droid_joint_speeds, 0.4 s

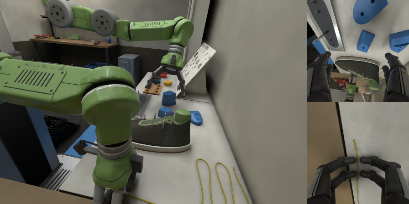R joints 3 1 52 39 36 -111 -55, 546 -220 -3, 1 0 -100, 3 100 0, 7, tips 18 -11 130, 18 12 130, -18 12 130, -18 -12 130. L joints 6 23 48 25 157 132 -50, 596 146 116, -11 -43 -90, 99 -3 -11, 126, tips 18 74 147, 18 -74 147, -18 -74 147, -18 74 147. Torso joints 733. Base. Camera 639 -397 349, -14 87 -47, 98 20 7

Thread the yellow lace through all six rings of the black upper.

[0.00, 0.00, 0.00, 0.00, 0.00, 0.00, 0.00, 1.00, 0.000, 0.012, 0.000, 0.000, -0.013, 0.001, 0.000, -0.013, 0.002, 0.000, 0.012, 0.002, 0.00, 0.00, 0.00, 0.00, 0.00, 0.00, 0.00, 0.00, 0.000, 0.000, 0.000, 0.000, 0.000, 0.000, 0.000, 0.000, 0.000, 0.000, 0.000, 0.000, 0.000, 0.000, 0.000, 0.000]
